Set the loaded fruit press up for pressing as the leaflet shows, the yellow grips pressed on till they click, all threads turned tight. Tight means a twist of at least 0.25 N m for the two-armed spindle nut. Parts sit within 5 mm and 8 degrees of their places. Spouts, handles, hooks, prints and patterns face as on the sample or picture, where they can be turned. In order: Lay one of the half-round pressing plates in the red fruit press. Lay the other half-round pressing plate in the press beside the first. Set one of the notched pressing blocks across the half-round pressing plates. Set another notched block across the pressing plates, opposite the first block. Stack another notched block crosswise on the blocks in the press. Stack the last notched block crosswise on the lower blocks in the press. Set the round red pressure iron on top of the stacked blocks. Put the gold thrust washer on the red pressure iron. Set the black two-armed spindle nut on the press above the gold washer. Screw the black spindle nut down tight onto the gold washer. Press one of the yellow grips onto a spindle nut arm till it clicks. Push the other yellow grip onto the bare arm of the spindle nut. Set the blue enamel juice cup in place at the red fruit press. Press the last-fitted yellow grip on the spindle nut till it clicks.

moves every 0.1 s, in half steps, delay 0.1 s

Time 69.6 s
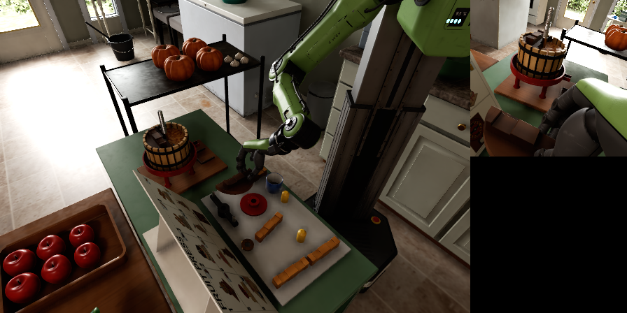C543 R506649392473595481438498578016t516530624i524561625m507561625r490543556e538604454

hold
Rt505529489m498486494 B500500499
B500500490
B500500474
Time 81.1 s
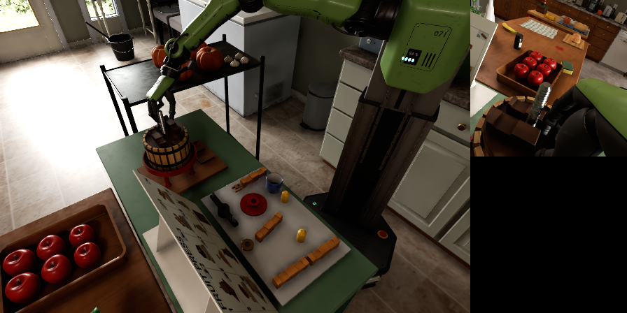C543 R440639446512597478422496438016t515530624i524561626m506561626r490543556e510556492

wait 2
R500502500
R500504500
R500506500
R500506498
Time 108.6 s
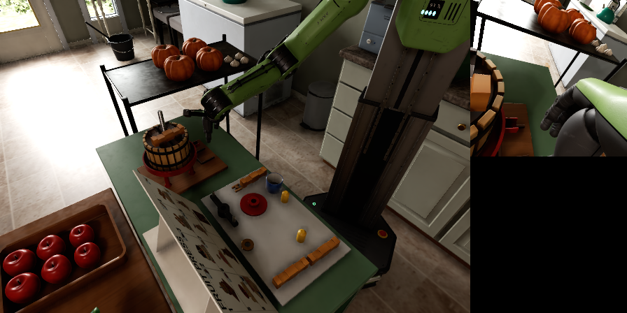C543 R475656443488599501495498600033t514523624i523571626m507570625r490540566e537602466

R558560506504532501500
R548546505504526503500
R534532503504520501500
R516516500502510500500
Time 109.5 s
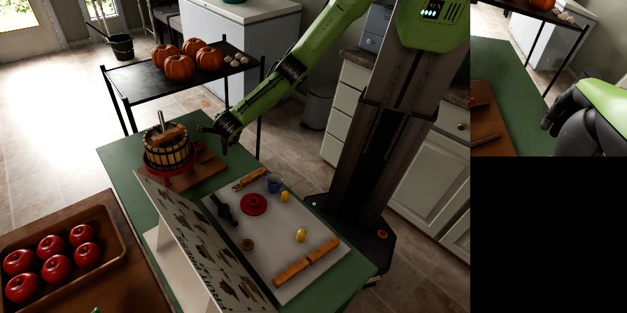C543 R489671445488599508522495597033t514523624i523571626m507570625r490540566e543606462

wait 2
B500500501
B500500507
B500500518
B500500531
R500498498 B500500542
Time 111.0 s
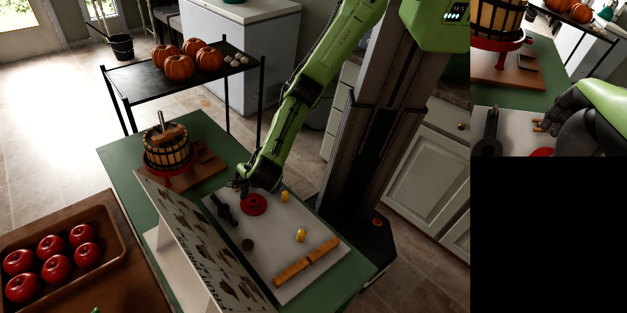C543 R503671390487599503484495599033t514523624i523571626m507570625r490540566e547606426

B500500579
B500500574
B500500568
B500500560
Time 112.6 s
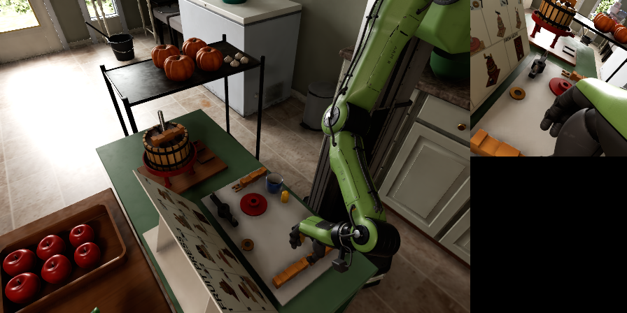C543 R541671343486599497445495583033t514523624i523571626m507570625r490540566e566606393

R506538498498500497500
R506548498498500494500
R505548496498500494500
R500542497496502495500
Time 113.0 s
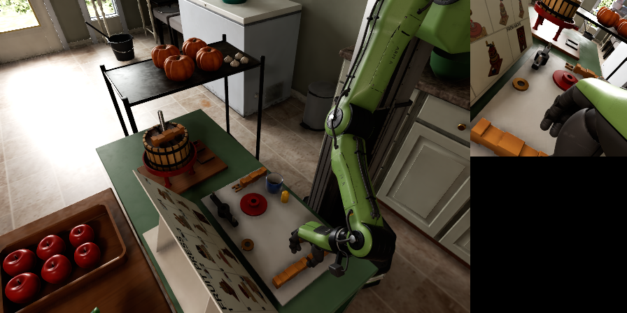C543 R542678342489599496445497583033t514523624i523571626m507570625r490540566e569607391

R500532500
R500524500
R500516500499500498500
R502510499
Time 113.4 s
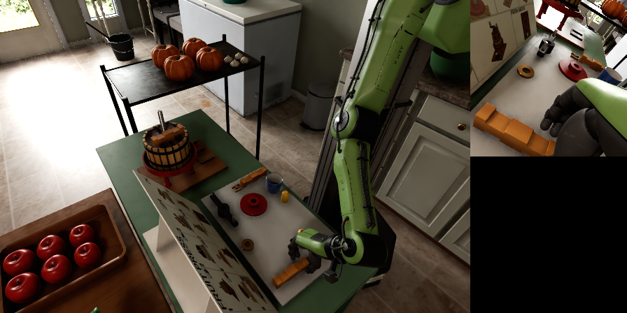C543 R542685342492599494446500584033t514523624i523571626m507570625r490540566e571606388

R502504499
R502502499500500500500
R500500500
hold
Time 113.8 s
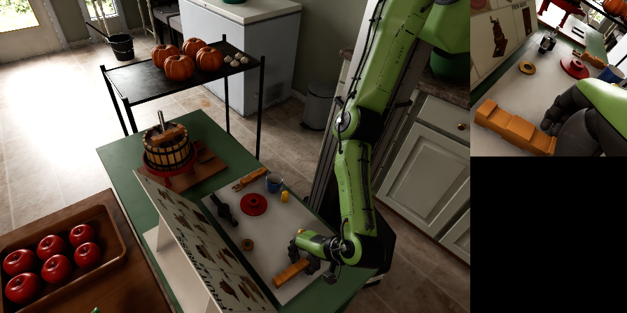C543 R542687342492600494446501584033t514523624i523571626m507570625r490540566e572606387

Rt501504500i500495500m499496500
Rt501505500m499495500
Rt500505500i500494500
Rt500504500i500494500m500495500
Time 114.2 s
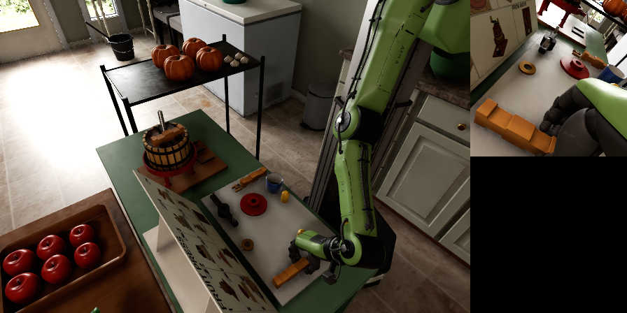C543 R542687342492600494446501584025t515526624i524566626m506566625r490540566e572605387

Rt500504500i500494500m500496500
Rt500504500i500494500m500495500
Rt500501500i500498500m501500500
Rt501510497i499495498m500496498r500500499
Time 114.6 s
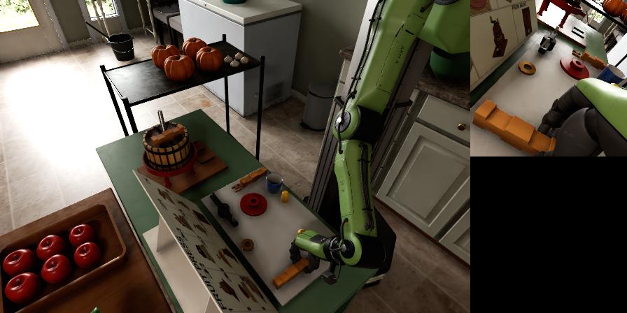C543 R542687342492600494446501584019t515528625i524562626m506562626r490540566e572605387

Rt502520493i498490496m500492496r500500497
Rt503527490i498487495m499489495
Rt503525491m499489495r500500497
Ri498486495m499488495r500500497
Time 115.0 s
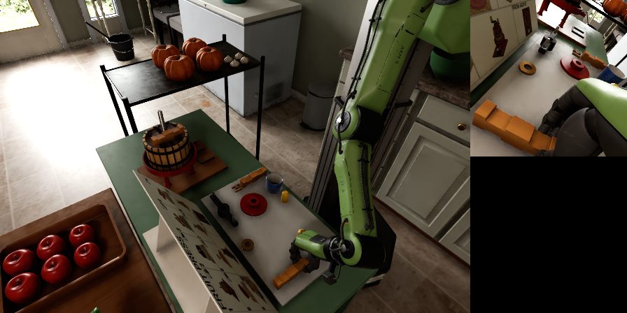C543 R542687342492600494446501584016t515530624i524562626m506562625r490540564e572606387

hold
Rr500500497
hold
Rt503525491r500501497
R500492500
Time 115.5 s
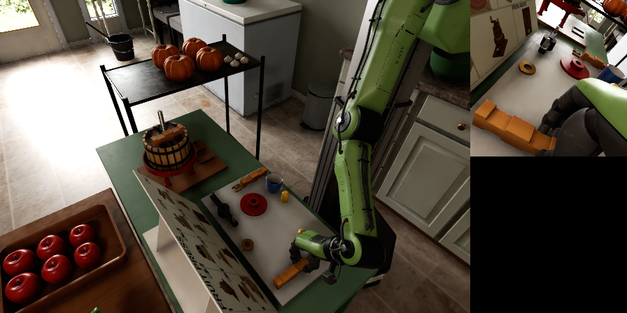C543 R542687342492600494446501584016t515530624i524561626m506562625r490540559e572606387

R500482500501498502500
R500466500502496503500r500501498
R500452500502494503500
R498432497501488504500
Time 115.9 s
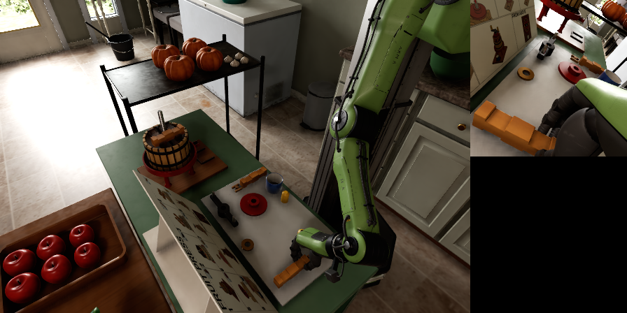C543 R542682342491599495444499583016t515530624i524561626m506562625r490542557e570606389

R494416492501482504500
R488416484498474501500
R484424475497468500500
R482432471497466500500
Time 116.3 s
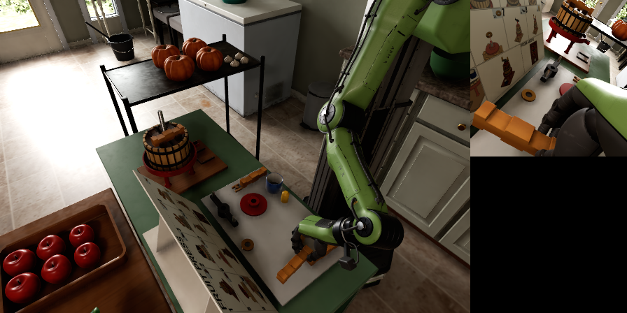C543 R540666339490599493432499574016t515530624i524561626m506562625r490542556e564606396

R481434470497464500500
R481434470498464501500
R479430468498464504500
R481426467498466504500
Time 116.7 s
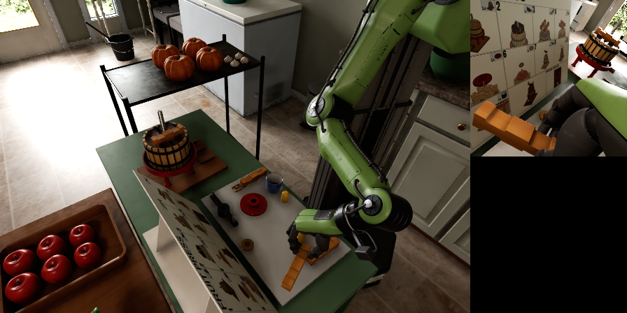C543 R536652333492599489416499554016t515530624i524561626m506562625r490542556e557603398

R483426466499466506500
R483424466500466507500
R485428469500468507500
R488440474502474506500
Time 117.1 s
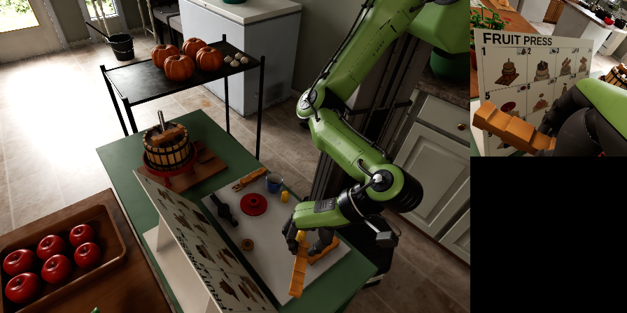C543 R532636326491599487405496532016t515530624i524561626m506562625r490542556e550599397

R492456481502480506500
R496476491
R500490497
R503498500500500500500
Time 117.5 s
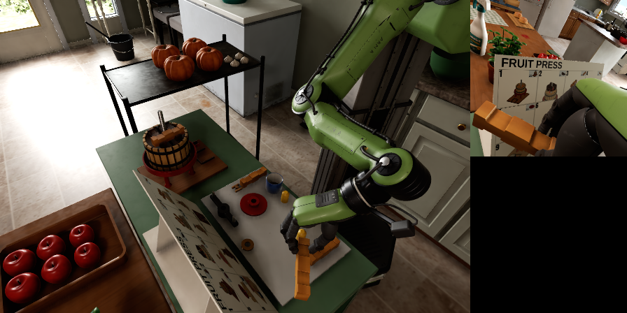C543 R531629322490599487402492520016t515530624i524561626m506562625r490542556e547595396

hold
R500502500
B500500495
R500500500 B500500485
B500500472
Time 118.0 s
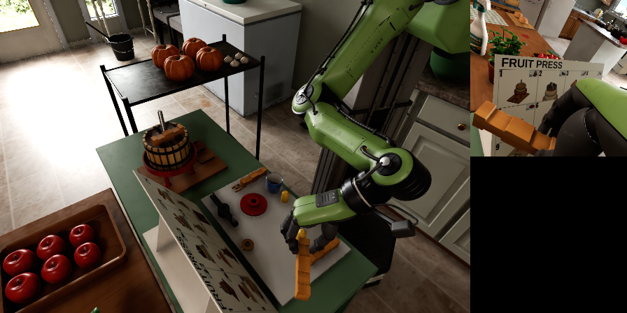C543 R531629322490599487402492520016t515530624i524561626m506562625r490542556e546595396

B500500461
R497500502 B500500452
B500500443
B500500435
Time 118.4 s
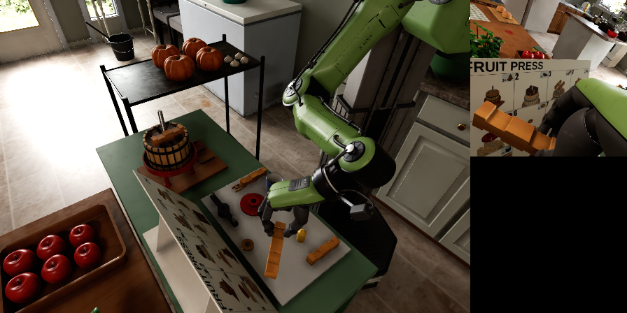C543 R518629334488599488405492530016t515530624i524561626m506562625r490542556e541595405

B500500428
B500500423
R500498503 B500500420
B500500417
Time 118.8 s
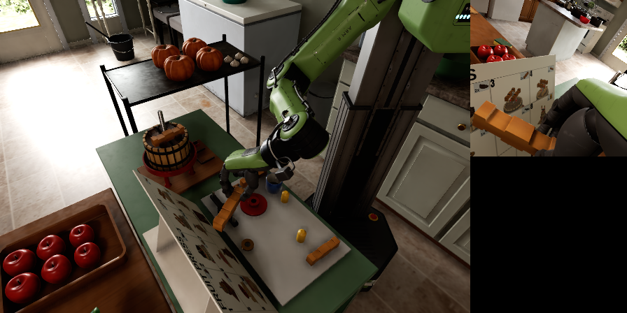C543 R496629360486599491413492549016t515530624i524561626m506562625r490542556e533595425

B500500417
B500500418
B500500421
B500500425
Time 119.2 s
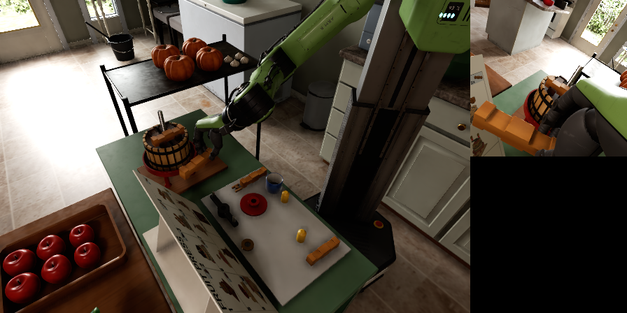C543 R477629396484599494427492568016t515530624i524561626m506562625r490542556e529595450

B500500430
B500500437
B500500446
R502500498 B500500457
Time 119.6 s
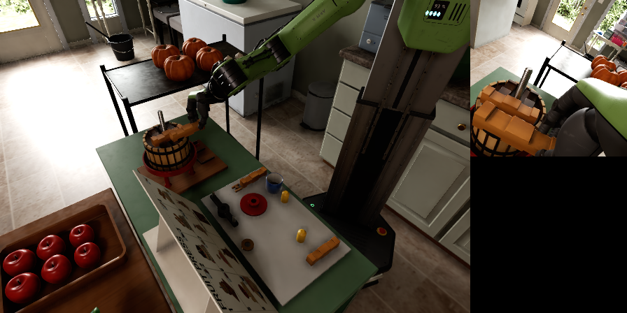C543 R468629429483599498443492581016t515530624i524561626m506562625r490542556e530595472

B500500467
B500500478
R500498498 B500500489
hold
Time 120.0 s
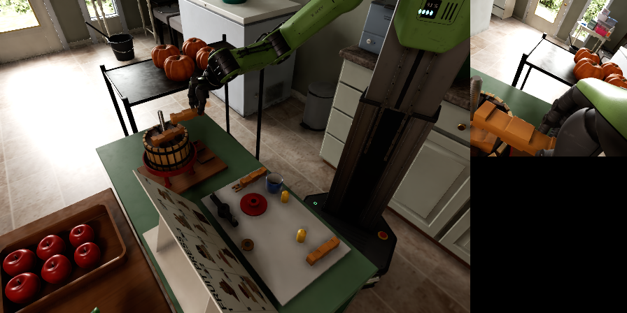C543 R467629447483599499451492587016t515530624i524561626m506562625r490542556e532595483

Rt504525491r500501499
hold
hold
hold
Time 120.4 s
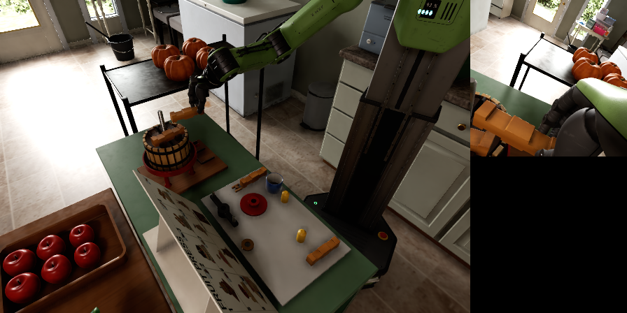C543 R467629447483599499452492587016t515530624i524561626m506562625r490543555e532595483

R495500510504502498500
R488500521506502499500
R477498532510502497500
R463496539510502495500
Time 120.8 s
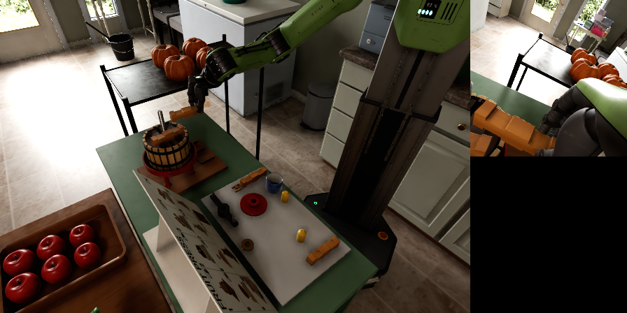C543 R466629449484599501452491587016t515530624i524561626m506562625r490543555e532594484

R437490529508496495500
R419488511502486496500
R415486489496478500500
R422490471492472501500
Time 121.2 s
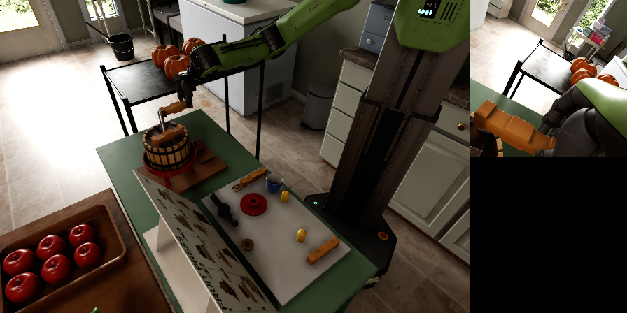C543 R454627455488599506449488585016t515530624i524561626m506562625r490543555e527590481

R447514465490478501500
R472540470490488499500
R488546479490494499500
R495538486492498499500
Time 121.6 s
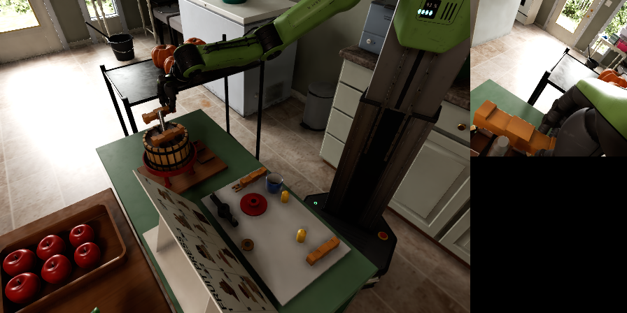C543 R442630449488599498437494578016t516530624i524561626m506561625r490543555e524588475

R499528492
R500520496
R500510498
hold
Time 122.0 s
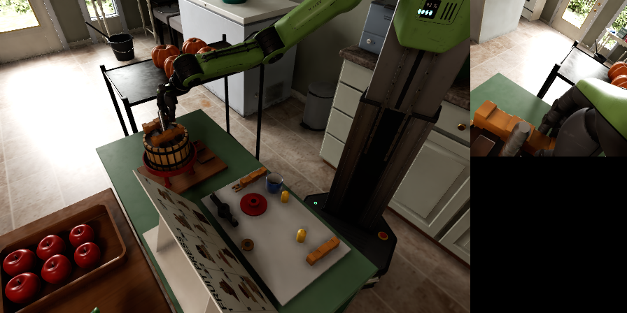C543 R441637447489599494437497577016t516530624i524561626m506561625r490543555e525590472

R500500500500500502500
hold
R500498500500500500500
hold
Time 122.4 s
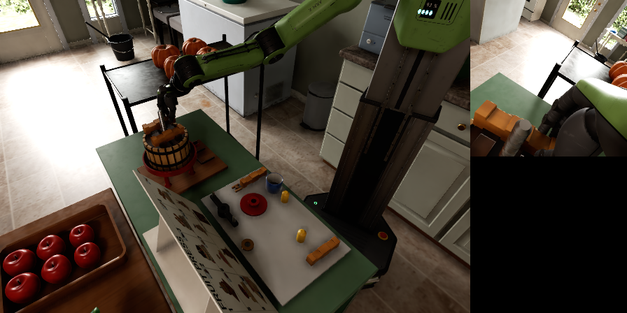C543 R441637447488599494436497577016t516530624i524561626m506561625r490543555e525590473

hold
R502502498
hold
R500504500
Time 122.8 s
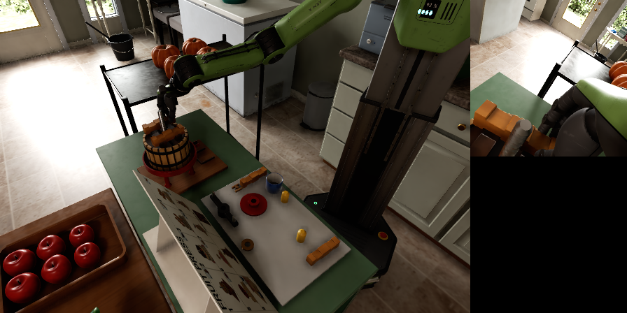C543 R441637447489599494436497577016t516530624i524561626m506561625r490543555e525590472

R500506500e500508500
R500508500e500512500
R500508500e500512500
R500506500e500508500
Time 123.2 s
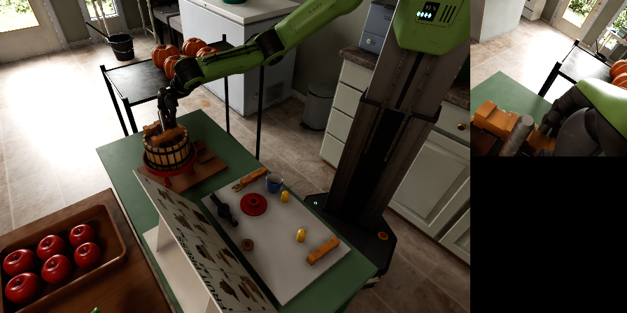C543 R441639447489599494436497577016t516530624i524561626m506561625r490543555e525591472

R500508500e500508500
R500508500e500508500
R500506498e500508500
R500504498
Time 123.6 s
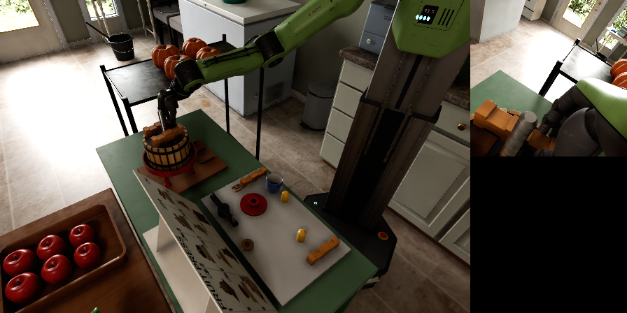C543 R441641447489599494436497577016t516530624i524561626m506561625r490543555e525593472

hold
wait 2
Rt502515495i499491497m500494497
Rt500503500i500498500m500499500
Rt500499500i500501500m500501500
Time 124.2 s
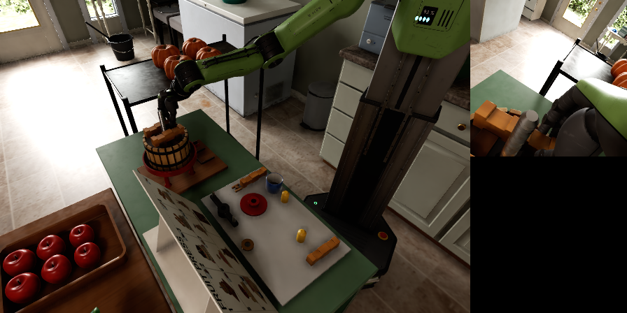C543 R441641447489599494436497577017t516530624i524561626m506562625r490543555e525593472

Rt500498500i500503500m500502500
Rt500497500i500504500m500503500
Rt500494500i500508500m500506500r500499502
Rm500506500r500499505
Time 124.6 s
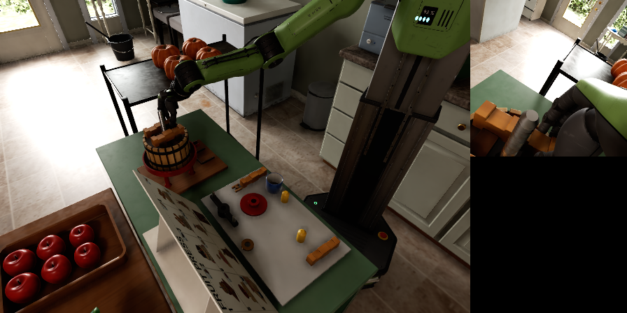C543 R441641447489599494436497577022t515527624i524564626m507564625r490543555e525593472

Rt500497500r500499505
Ri499501499r500499505
Rr500499505
R502494500r500499505
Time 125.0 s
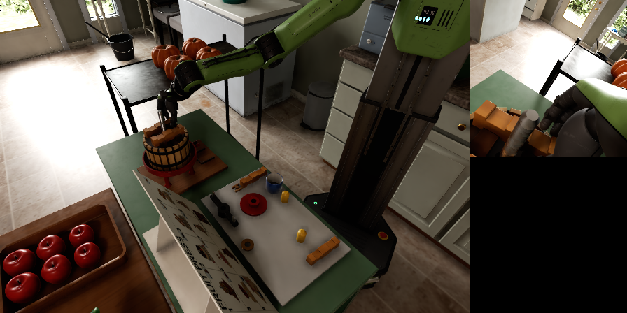C543 R441641447489599494436497577033t515523624i524571626m507570625r490542561e525593472

R504482502502502500500
R508464505504506500500r500499502
R515446511506510503500
R531448519508512503500
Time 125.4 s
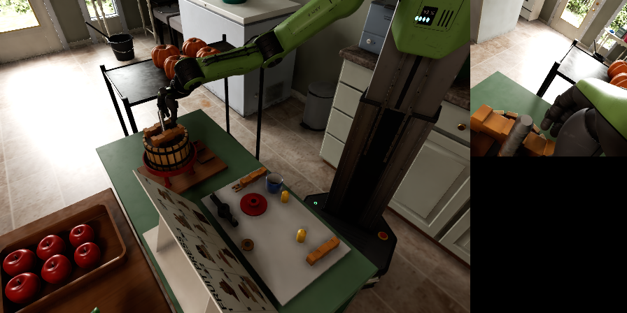C543 R442637447488599496438496578033t515523624i523571625m507570625r490541566e525593473

R556478529510516503500
R576514533510520501500
R585540535508518503500
R585552533506516503500
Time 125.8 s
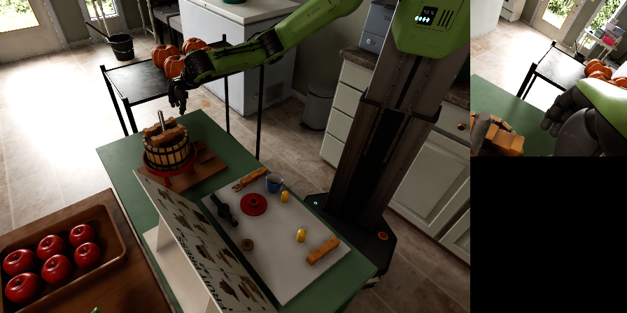C543 R452632453486599503447490584033t515523624i523571625m507570625r490540566e527594480

R587558534506514503500
R587556534504512502500
R589554536502512504500
R589554536500512504500
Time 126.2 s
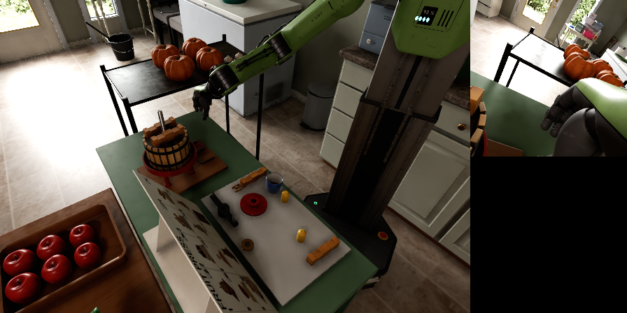C543 R470643460484598508456485589033t515523624i523571625m507570625r490540566e536600491

R589554536498510502500
R589552536498508500500
R589550536496510500500
R589550536494510499500
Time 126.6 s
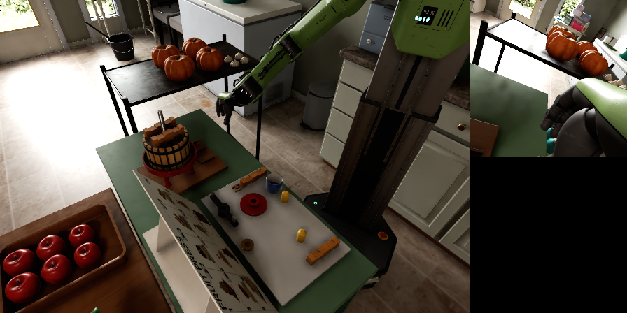C543 R488654468482598509463485592033t515523624i523571625m507570625r490540566e547603502

R589550538494510499500
R589546538494512497500
R587544538494514497500
R579538535494512497500
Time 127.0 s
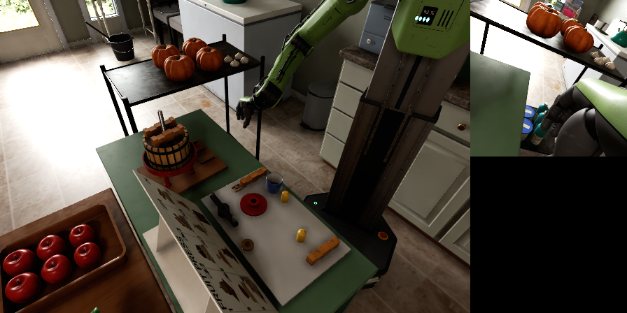C543 R507664476483598506470489595033t515523624i523571625m507570625r490540566e559603511

R564530530494510497500
R546520520496506498500
R523510508
R508502501500502500500
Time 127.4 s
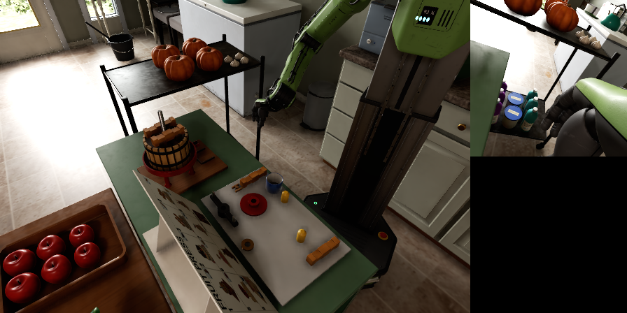C543 R521671482484599503477493597033t515523624i523571625m507570625r490540566e568603517

R500500498
hold
B500500502
B500500511
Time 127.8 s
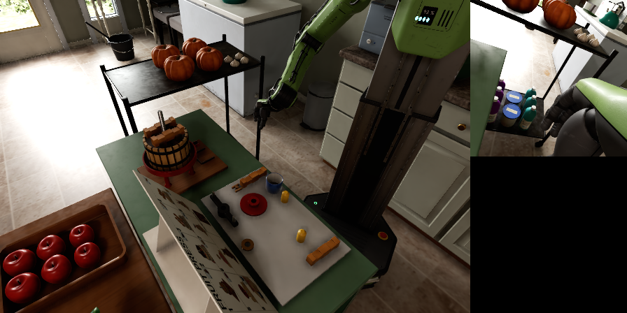C543 R521671483484599503478493597033t515523624i523571625m507570625r490540566e568603517

B500500527
B500500544
R498500496 B500500558
B500500567
